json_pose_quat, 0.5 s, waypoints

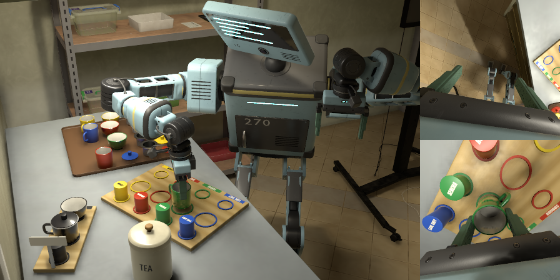R 454 -257 849, -1 0 -100, -93 -37 1, 61. L 391 202 1058, 0 0 -100, 0 -100 0, 110. Base. Camera 1619 42 1654, -87 -16 -46, -17 98 0
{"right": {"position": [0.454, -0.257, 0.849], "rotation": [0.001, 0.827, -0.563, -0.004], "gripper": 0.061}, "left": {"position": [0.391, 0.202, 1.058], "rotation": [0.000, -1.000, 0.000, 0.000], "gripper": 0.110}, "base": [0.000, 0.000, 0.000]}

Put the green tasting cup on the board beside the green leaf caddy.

{"right": {"position": [0.454, -0.255, 0.833], "rotation": [0.002, 0.827, -0.562, -0.003], "gripper": 0.051}, "left": {"position": [0.392, 0.203, 1.058]}}
